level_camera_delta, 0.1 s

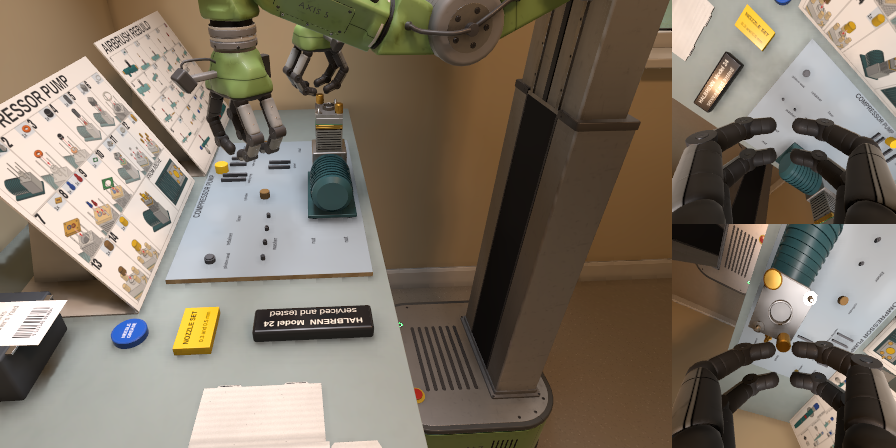R -43 274 917, -6 99 11, -86 1 -52, 15, tips 19 -15 131, 18 16 131, -18 14 131, -18 -14 131. L -131 272 602, 0 100 0, -69 0 73, 15, tips 19 15 131, 18 -16 131, -18 -15 130, -18 15 130. Base. Camera 1278, 0 55 84, 100 0 0

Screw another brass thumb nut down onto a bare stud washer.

R493501494500443500499t500500500i500499500m500501500r500499500 L500500500t500500500i500500500m500501500r500500500 B500500500
